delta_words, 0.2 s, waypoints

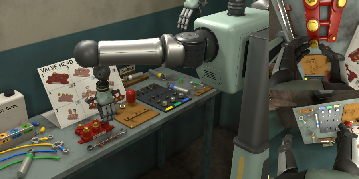R 286 477 1760, 0 100 0, -77 0 -64, 126, tips 0 -75 145, 23 74 147, 0 74 147, -23 74 147. L -161 811 1389, -1 100 0, -59 0 81, 25, tips 0 22 145, 23 -20 146, 0 -20 146, -23 -20 146. Base. Camera 873, -1 43 90, 100 3 0

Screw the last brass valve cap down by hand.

R right 0 L right 0 ccw 26 close 1t500500500i500500500m500500500r500500500 B500500500
